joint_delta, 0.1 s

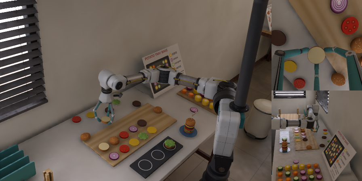R joints 89 22 -78 82 82 -98 -31, 691 -71 49, 0 1 -100, 0 100 1, 53, tips 0 -34 199, 28 16 199, -28 16 199. Torso joints 267. Base. Camera 253 1158 1113, 18 -82 -54, -96 -27 9

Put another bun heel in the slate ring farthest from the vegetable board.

R504505510558512482553485t500503500i495497498m505499500 B500500500
